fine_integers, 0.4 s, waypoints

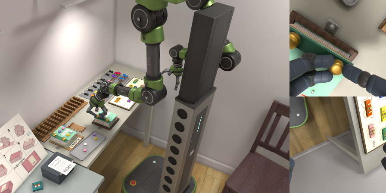R 189 -221 189, 41 0 -91, 91 0 41, 126, tips 0 -75 146, 12 74 147, -12 74 147. L 378 260 55, -1 0 -100, 75 66 -1, 10, tips 0 14 128, 12 -13 130, -12 -13 130. Base. Camera -586 1140 1179, 47 -66 -59, -78 -62 8
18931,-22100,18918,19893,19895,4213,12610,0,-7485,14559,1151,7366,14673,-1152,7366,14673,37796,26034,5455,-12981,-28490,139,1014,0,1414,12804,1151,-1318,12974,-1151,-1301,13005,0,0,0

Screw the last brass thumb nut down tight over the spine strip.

18965,-22103,18913,19900,19899,4215,12610,0,-7483,14560,1152,7360,14675,-1152,7360,14675,37915,26050,5439,-17126,-26377,-16,0,0,1064,12649,1152,-1001,12816,-1151,-1009,12814,-1,-7,0
